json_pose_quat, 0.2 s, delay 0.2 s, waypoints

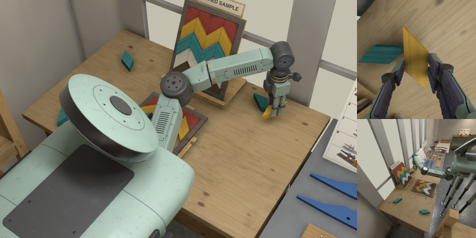R 811 -124 936, 2 0 -100, -64 -77 -1, 41. Base. Camera -325 -541 2177, 54 40 -74, 57 -82 -3
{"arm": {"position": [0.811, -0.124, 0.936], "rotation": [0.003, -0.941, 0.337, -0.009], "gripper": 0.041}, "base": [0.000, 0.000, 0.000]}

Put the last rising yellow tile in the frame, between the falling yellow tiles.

{"arm": {"position": [0.700, 0.018, 0.936], "rotation": [0.000, -0.945, 0.327, 0.000], "gripper": 0.036}}
